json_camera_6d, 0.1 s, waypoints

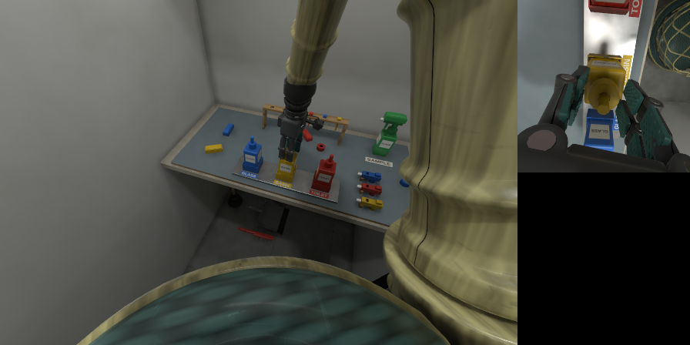R 109 -77 704, 1 65 76, -53 65 -55, 47. Camera 643, 0 -65 -76
{"arm": {"position": [0.109, -0.077, 0.704], "rotation": [0.847, 0.401, -0.349, -0.531, 0.646, -0.549], "gripper": 0.047}}

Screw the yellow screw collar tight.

{"arm": {"position": [0.108, -0.077, 0.705], "rotation": [0.964, 0.202, -0.172, -0.265, 0.733, -0.626], "gripper": 0.047}}
